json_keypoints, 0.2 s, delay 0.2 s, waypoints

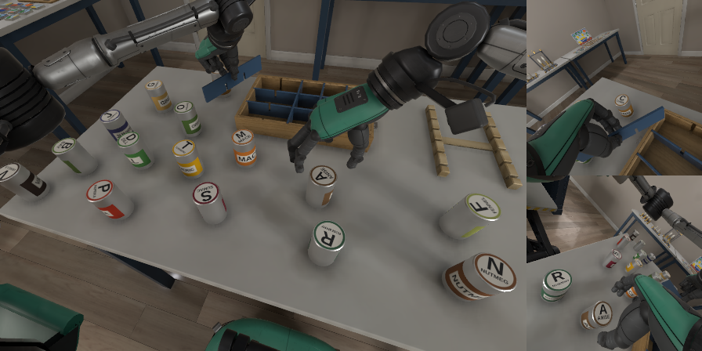R 429 11 934, 2 2 -100, -27 96 1, 74, tips 15 2 124, 24 91 125, 7 92 126, -10 40 66, -21 39 60. L 653 276 945, 25 -8 -97, -45 -89 -4, 0, tips 15 -39 124, 23 -54 125, 6 -53 125, -10 -42 56, -22 -42 51. Base. Head 17 43. Camera 152 24 1244, 57 21 -79, 29 -96 -5
{"right": {"points": [426.5, 9.6, 1054.3, 441.5, -34.0, 933.9, 416.0, 56.7, 934.8], "thumb": [15.0, 2.2, 124.2], "index": [23.9, 91.4, 125.2], "middle": [6.8, 91.6, 125.6], "ring": [-9.8, 40.1, 66.0], "little": [-21.1, 38.7, 59.7]}, "left": {"points": [623.9, 285.2, 1060.5, 649.0, 266.6, 944.2, 657.9, 284.5, 945.0], "thumb": [14.9, -38.7, 124.0], "index": [23.3, -53.8, 125.2], "middle": [5.6, -53.1, 125.0], "ring": [-10.3, -42.2, 56.0], "little": [-21.8, -41.6, 50.6]}, "base": [0.0, 0.0, 0.000], "head": [0.298, 0.751]}

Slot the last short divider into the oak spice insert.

{"right": {"points": [426.5, 9.8, 1054.2, 441.9, -33.4, 933.6, 416.3, 57.4, 934.8], "thumb": [15.0, 2.2, 124.3], "index": [23.8, 89.8, 125.0], "middle": [6.7, 91.6, 125.1], "ring": [-9.8, 40.0, 65.8], "little": [-21.3, 39.1, 59.3]}, "left": {"points": [645.4, 217.3, 1043.7, 673.4, 203.2, 927.4, 676.6, 222.9, 927.5], "thumb": [16.2, -56.7, 117.0], "index": [21.5, -45.7, 122.1], "middle": [5.6, -44.8, 120.9], "ring": [-10.6, -42.4, 55.9], "little": [-21.4, -41.6, 50.5]}, "base": [0.8, -0.3, 0.000], "head": [0.296, 0.748]}
